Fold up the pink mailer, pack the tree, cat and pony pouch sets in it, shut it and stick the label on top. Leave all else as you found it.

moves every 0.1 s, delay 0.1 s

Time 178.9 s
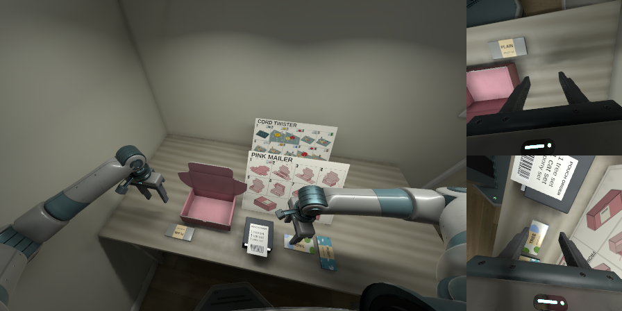C548 R558683310500600500500500600073e638599295 L415673342500600500402500519070e363614274

R531508483500518500500
R519505489500511500500
hold
hold
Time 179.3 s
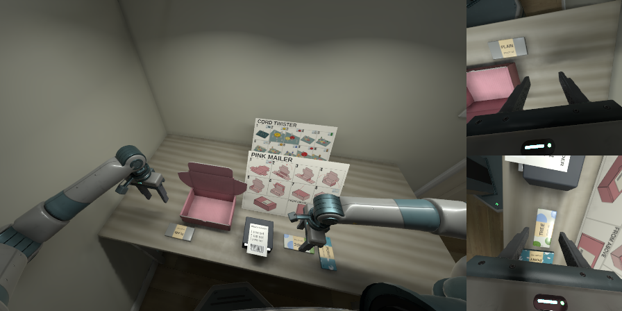C548 R567685305500600500518500598073e646595285 L415673342500600500402500519070e363614275

hold
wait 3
L499499498
hold
hold
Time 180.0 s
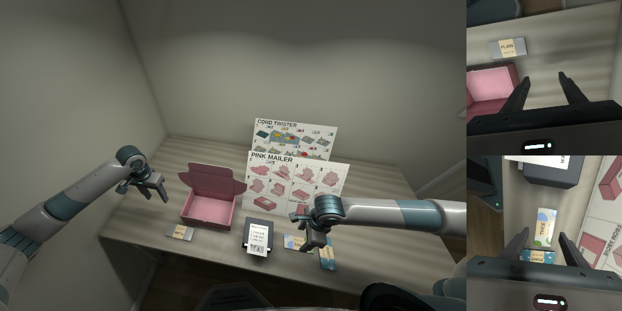C548 R567686305500600500519500598073e646595284 L415673342500600500402500519070e363614274

hold
R503511500
R505524501
R506536500e496510499
R505540500
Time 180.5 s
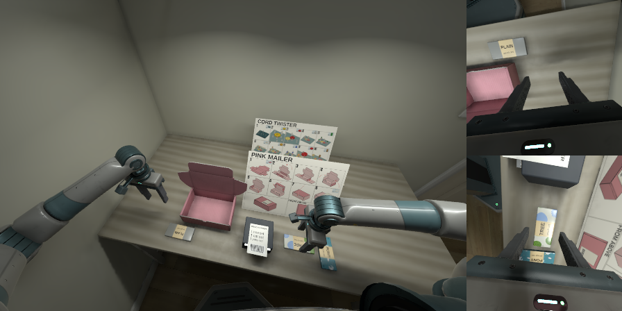C548 R568687305500600500519500598073e646596284 L414673342500600500402500519070e363614274

R502536500
R501529500
R500518499
hold
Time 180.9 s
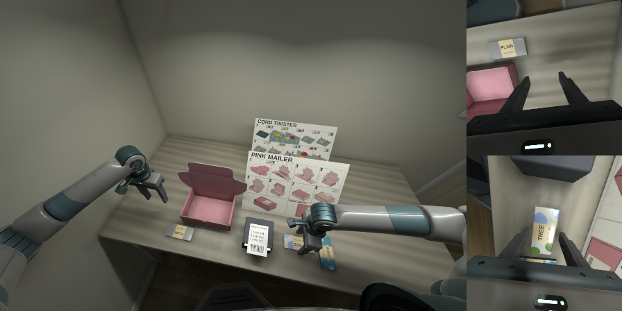C548 R569700305500600500519500598073e644600284 L414673342500600500402500519070e363614274

hold
hold
hold
R500500499500501500482
hold
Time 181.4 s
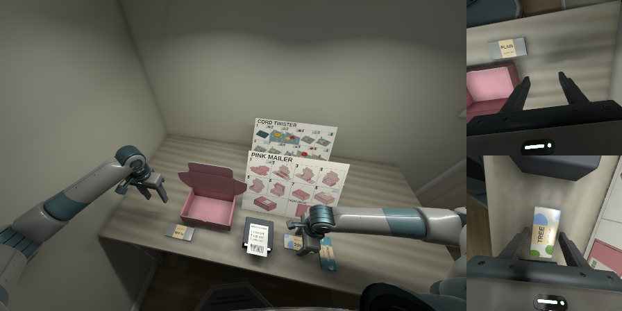C548 R569703305500600500519500598073e644601283 L414673342500600500402500519070e363614274

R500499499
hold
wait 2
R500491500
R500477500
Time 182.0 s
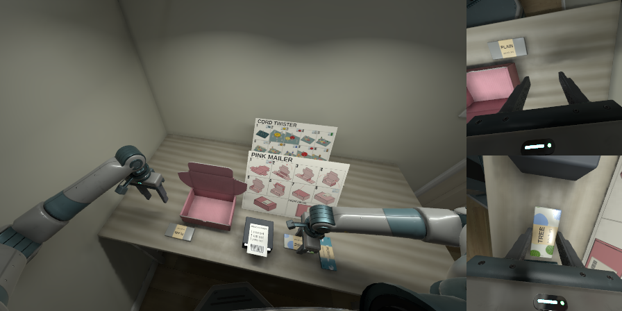C548 R569703305500600500520500598057e644601283 L414673342500600500402500519070e363614274

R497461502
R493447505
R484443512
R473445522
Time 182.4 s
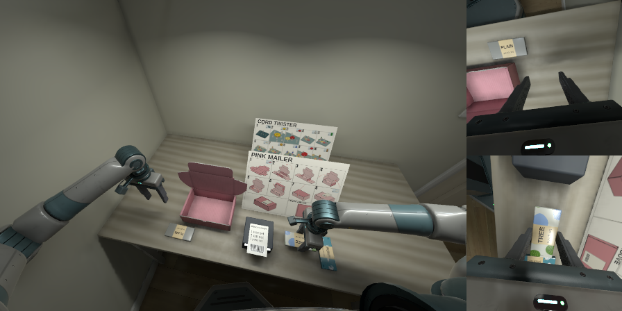C548 R568693306500600500520500598058e645597284 L414673342500600500402500519070e363614274

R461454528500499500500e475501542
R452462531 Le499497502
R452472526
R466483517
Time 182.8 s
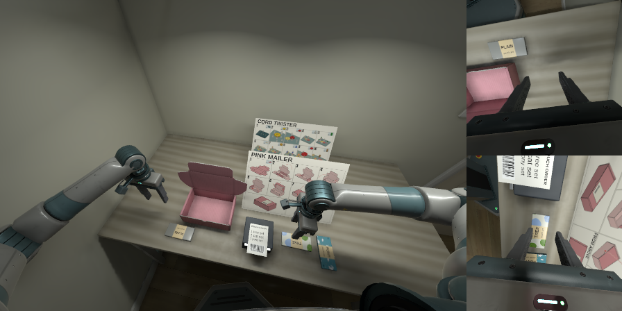C548 R560679312500600500519500598055e640596294 L414673342500600500402500519070e363614275

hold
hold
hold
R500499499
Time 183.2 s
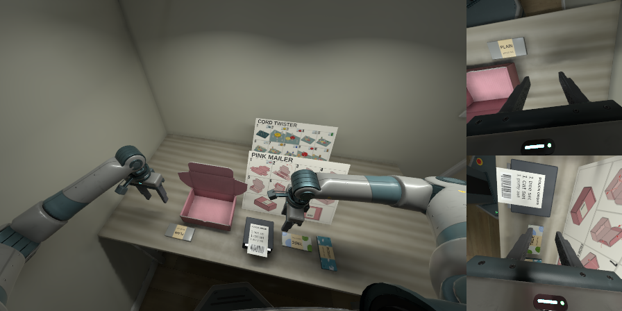C548 R550673318500600500519500598055e633598302 L415673341500600500402500519070e363613274

hold
R500499499500500500518
R506505495
R516513488
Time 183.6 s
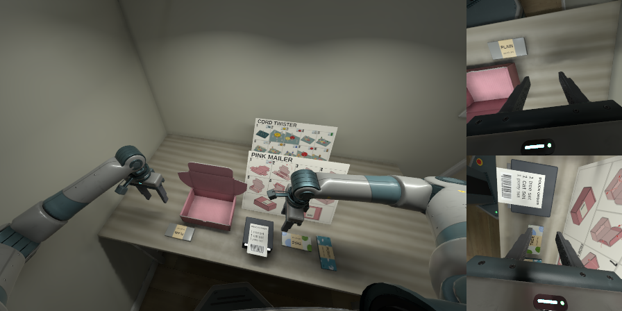C548 R550673318500600500519500598072e633599302 L414673341500600500402500519070e363613274

R528524480
R538532473
R540534472500501500500
R536530475
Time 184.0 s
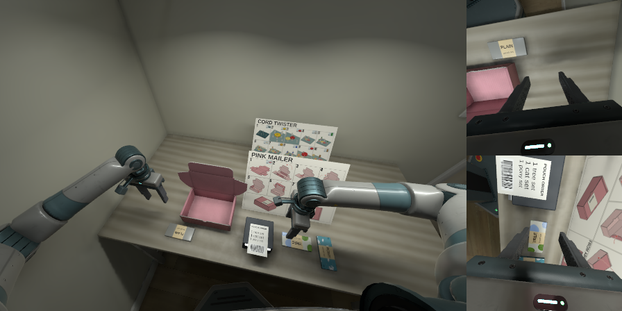C548 R555678314500600500519500598073e638598295 L415673341500600500402500519070e363613274

R525521482
R514512489
hold
hold
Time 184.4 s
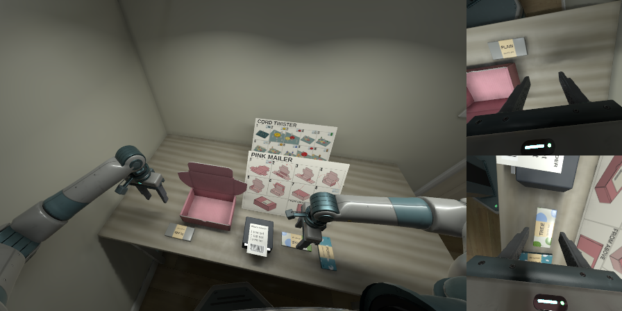C548 R566688307500600500520500598073e644597286 L414673342500600500402500519070e362613275

hold
R500501499
R501510500
R502520500
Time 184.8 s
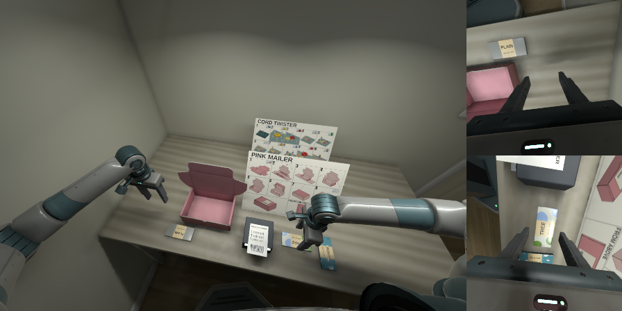C548 R566688307500600500520500598073e645597286 L415673342500600500402500519070e363613274

R503529501
R503532501
R502530500
R501525500
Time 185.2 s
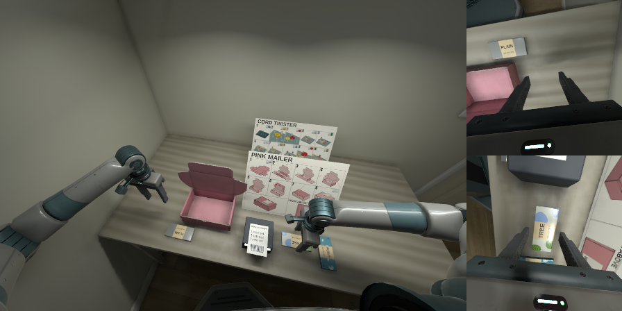C548 R567697307500600499520501598073e644600285 L414673342500600500402500519070e362613274

R501516499
hold
hold
hold
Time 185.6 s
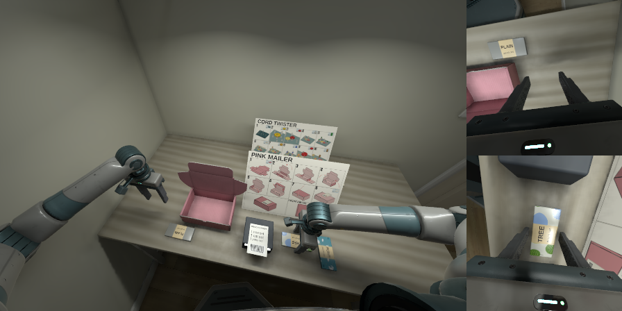C548 R567702307500600499520500598073e642603284 L414673342500600500402500519070e362613274

hold
R500499499501500500481
hold
hold
R500499499500500500500
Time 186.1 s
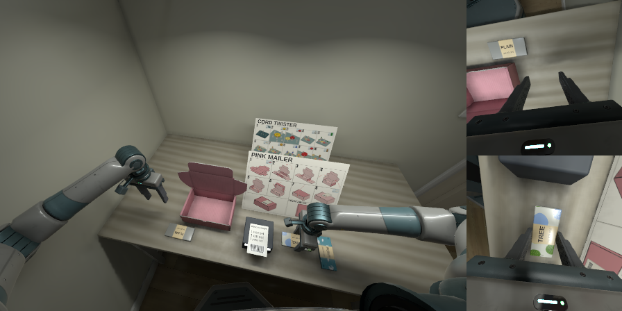C548 R567702307500600500520500598057e642603284 L414673342500600500402500519070e362613274

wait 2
R500491500
R499475500e505487505
R496457502
R491443506
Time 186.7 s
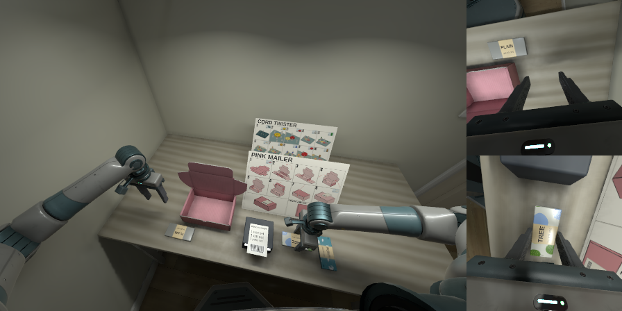C548 R567701307500600500520500598057e643602284 L414673342500600500402500519070e362613274

R480439512
R467442519
R453451523
R443462524e455513553
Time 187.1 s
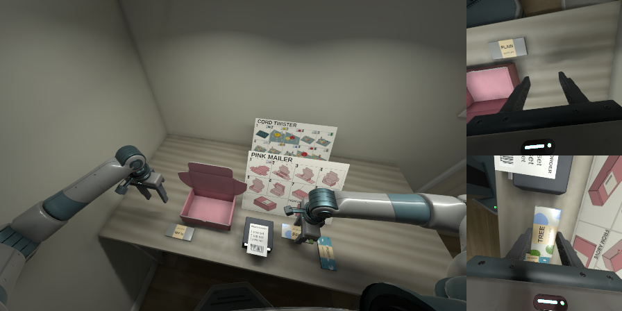C548 R564685310500600500520500598057e643596290 L414673342500600500402500519070e362613275

R435472521e445518555
R430480517e437520554
R427486514
R425492513
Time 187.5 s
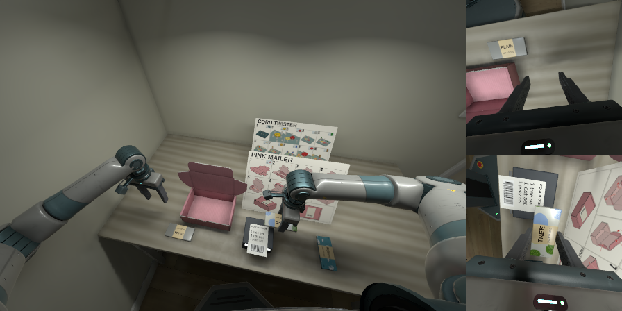C548 R546673317500600500520500598057e627601306 L414673342500600500402500519070e363613274

R425496514
R426500516
R427503518
R428505520501499501500
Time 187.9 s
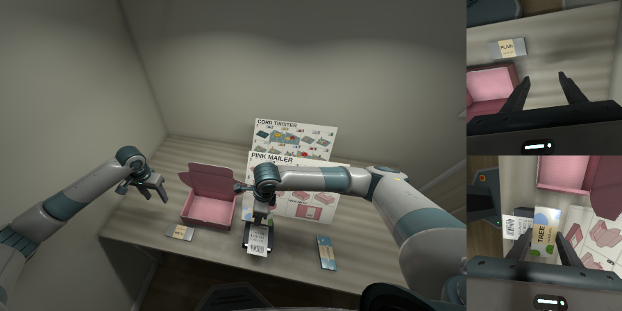C548 R520671322501600500520500598057e604608319 L415673341500600500402500519070e363613274

R428507521
R428509522
R429510523
R430511523
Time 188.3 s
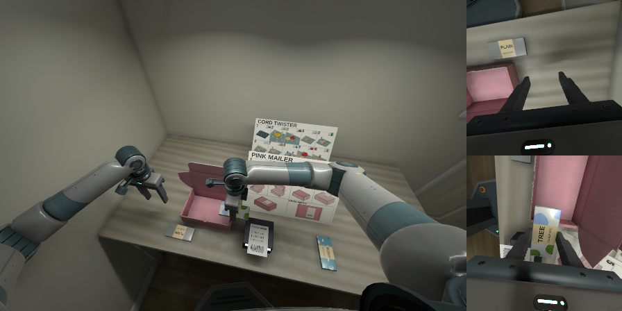C548 R497673329501600500519500598057e582612326 L415674341500600500402500519070e363613274

R435510522
R445509519
R460507513
R478504507
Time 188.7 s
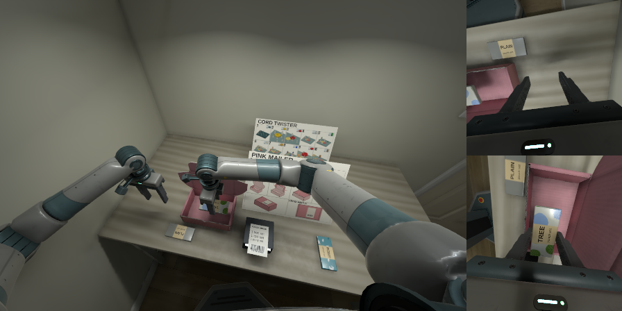C548 R476677336501600500519500598057e561612329 L415674341500600500402500519070e363613274

R492501503
hold
hold
R501499499500500500500
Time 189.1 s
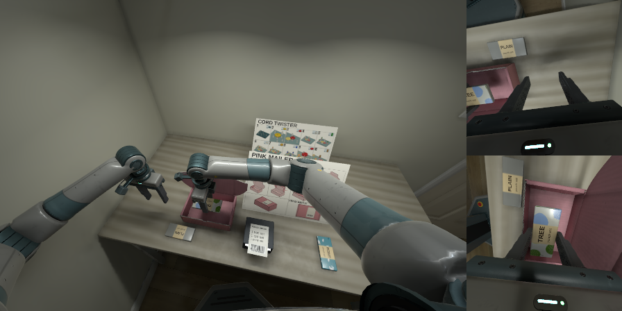C548 R470678338500600500519500598057e555612329 L415674341500600500402500519070e363613274

R501502499
R500516500
R501533501
R501550501
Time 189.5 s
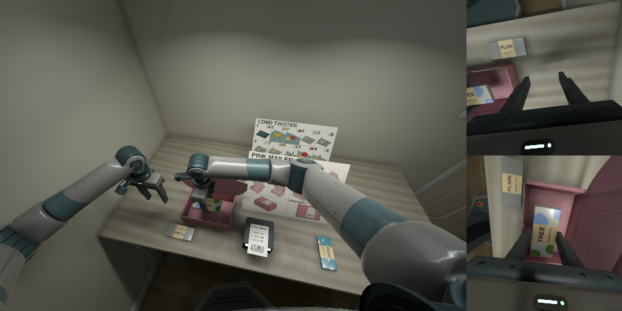C548 R470679338500600500519500598057e555612329 L415674341500600500402500519070e363613274

R502558500
R502552500
R502540499
R501523499
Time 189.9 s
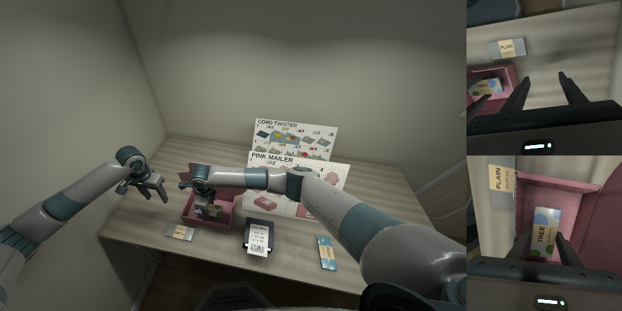C548 R470696338500600500519500598057e553618324 L415674341500600500402500519070e363613274

hold
hold
hold
hold
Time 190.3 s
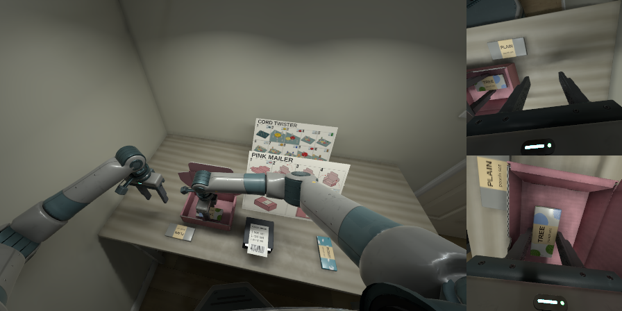C548 R470702338500600500519500598057e553621323 L415674341500600500402500519070e363613274

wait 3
R501498500
hold
hold
R502499499500500500513
hold
R501499499
hold
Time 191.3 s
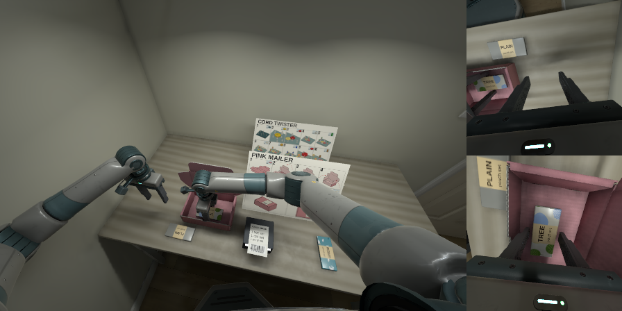C548 R470702339500600500519500598070e553620323 L415674341500600500402500519070e363613274

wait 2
R501490499
R501475498
R501455497
R501439496
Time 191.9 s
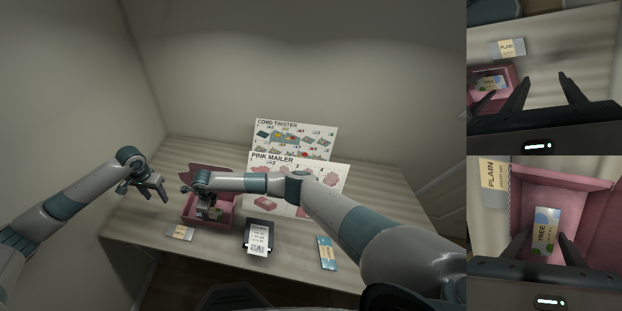C548 R470699338500600500519500598070e553620323 L415674341500600500402500519070e363613274

R511435494500498499500
R527440491501495498500
R546452489501491497500
R560461487501488497500e551483508
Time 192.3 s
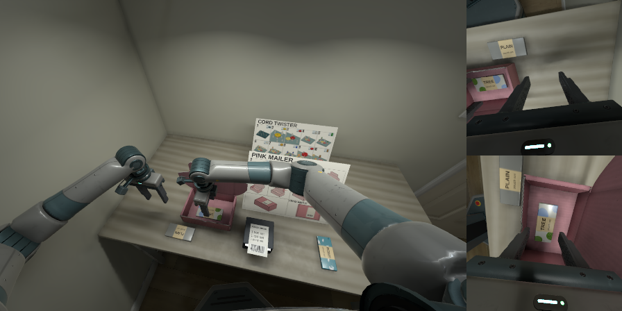C548 R473681337500600501517499598070e557612329 L415674341500600500402500519070e363613274

R569467488501486496500
R572470489502486496500
R573469492502485496500
R572469494502485496500
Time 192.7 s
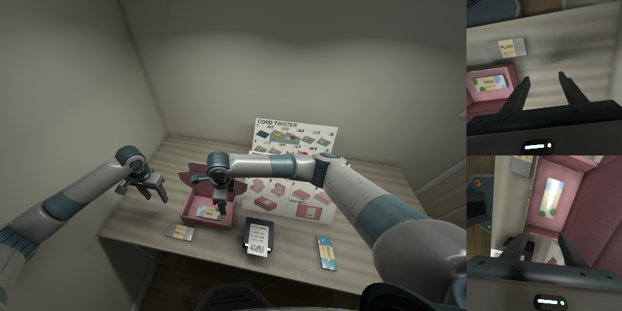C548 R492669334503600503504496600070e574606331 L415673341500600500402500519070e363613274

R572467497502485495500
R571466501502486495500
R571465505502486495500
R570464509502486496500
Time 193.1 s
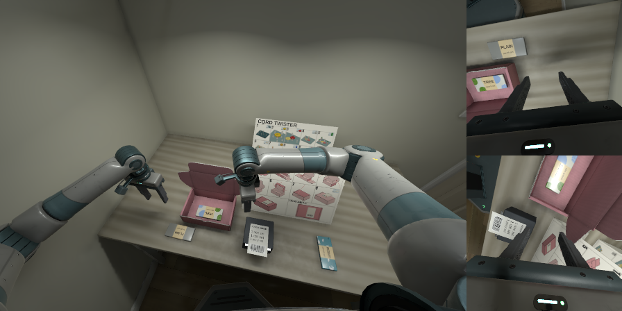C548 R511660333506600507489494599070e594597330 L415673341500600500402500519070e363613274

R568463512501485496500
R566463516502485496500
R565462519502485495500
R564462523502486495500
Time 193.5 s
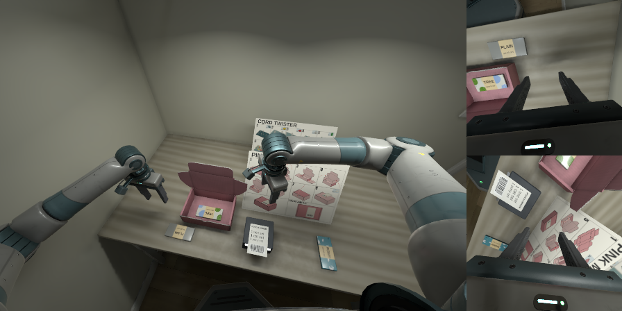C548 R533649336509599510473492596070e614585325 L415673341500600500402500519070e363613274

R563462526502486496500
R562464528502486496500
R562465530503486496500
R563468531503486496500
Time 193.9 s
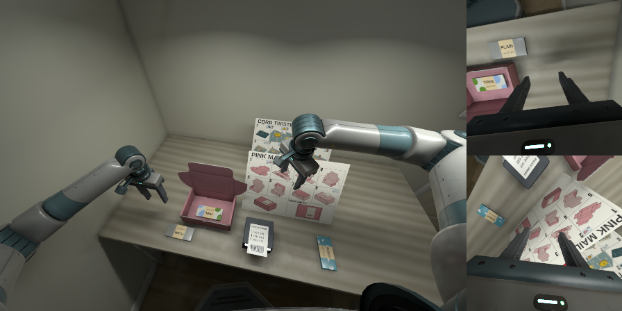C548 R555636345511598515456491590070e630574316 L415673341500600500402500519070e363613274

R565471530503485496500
R567474529503485496500
R569479526502485496500
R571484524503486495500
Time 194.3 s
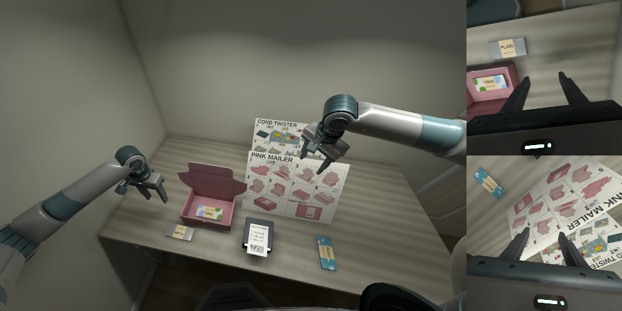C548 R575626355512597519442491581070e643566304 L415673341500600500402500519070e362613274

R572491523503486495500e527485459
R572499522503486496500
R572508522503485496500
R569517522503485496500
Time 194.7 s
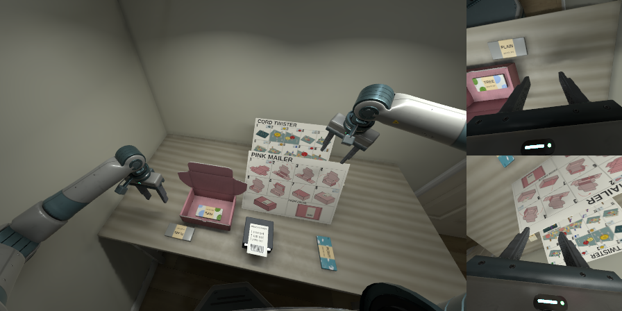C548 R597623364513596524430492571070e652560291 L414673341500600500402500519070e362613274

R566528522503485496500
R561536523503486496500
R555544523503486496500
R549550524503486495500
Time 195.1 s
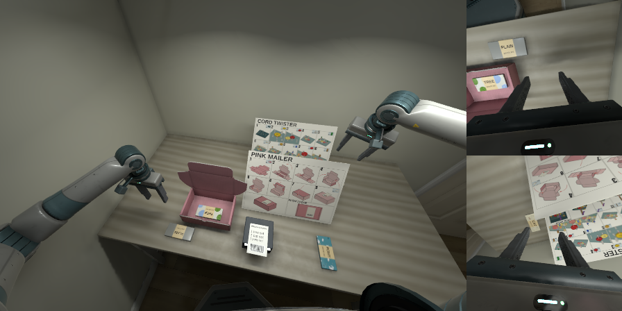C548 R618630371512595528419493558070e657561281 L414673342500600500402500519070e362613275

R542556524503485495500
R536560524503485495500
R531563525504485496500
R527565525504486496500
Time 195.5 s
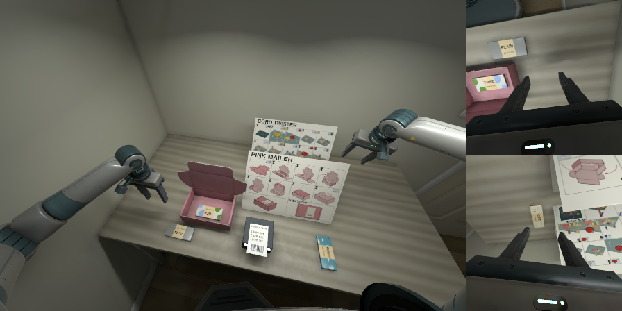C548 R632644378511594532412495547070e657565280 L414673342500600500402500519070e362613274

R522567525503486496500e485524522
R519568525503486496500
R515563523503487496500
R511555520503488497500
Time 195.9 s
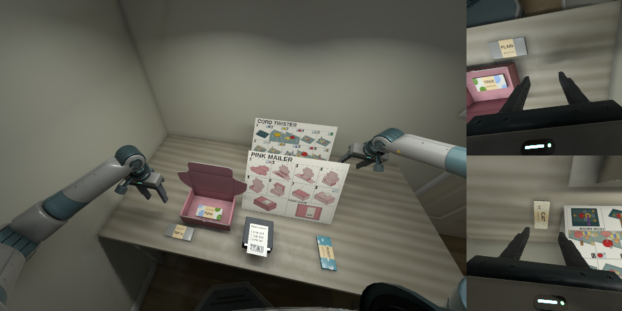C548 R642668387509593537405498530070e653572286 L414673342500600500402500519070e362613274

R506540514502491498500
R502523508
R499509503501498499500
hold
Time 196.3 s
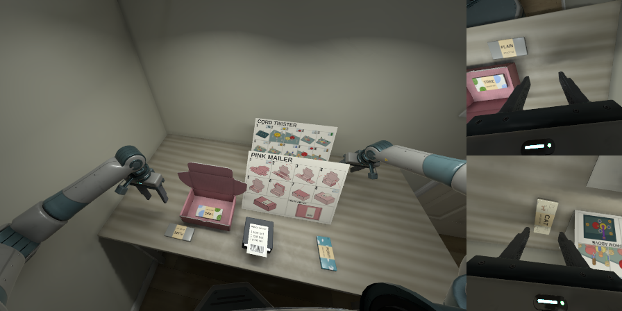C548 R645683393507592539402500519070e648580291 L414673341500600500402500519070e362613274

hold
hold
hold
hold
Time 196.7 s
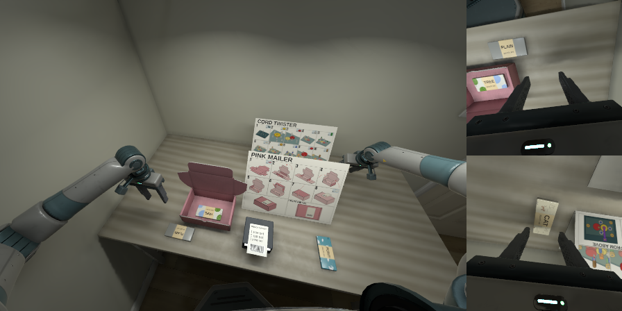C548 R645684393508591540402500519070e647580292 L414673341500600500402500519070e362613274

R498499499
hold
R497498499
R498498499
hold
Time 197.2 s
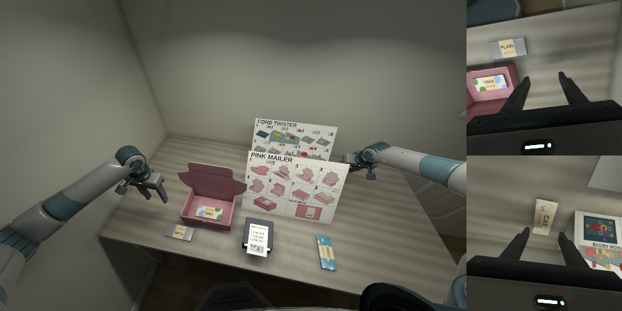C548 R645684393508591540402500519070e647580292 L414673341500600500402500519070e362613274

hold
R501511497500503500503
R502523495500505500500
R503536495500506500500
R502540496
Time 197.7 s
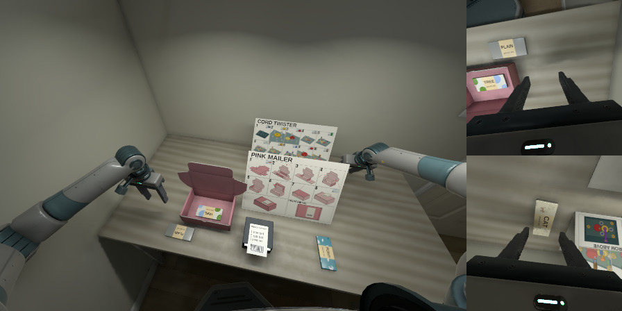C548 R645687393509591540402500521073e647582293 L414673341500600500402500519070e362613274

R501537497
R500529498
R500518498
hold
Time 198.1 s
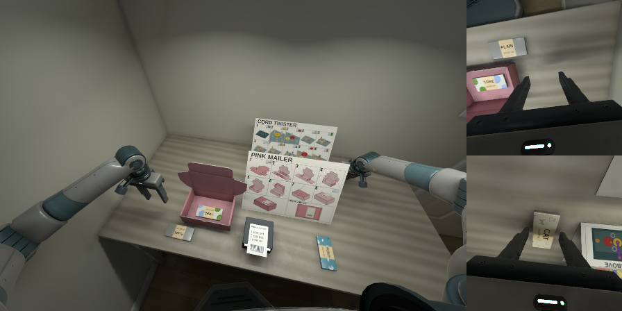C548 R646699392510591539403500524073e642589295 L414673341500600500402500519070e362613274

hold
R499499499
hold
hold
R499498499500501500481
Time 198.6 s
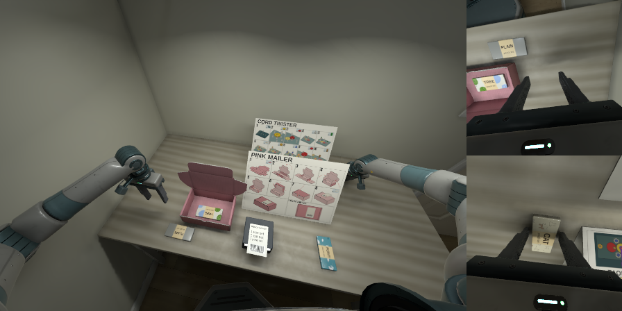C548 R646701392510591539403500524073e641590296 L414673341500600500402500519070e362613274

hold
hold
hold
hold
hold
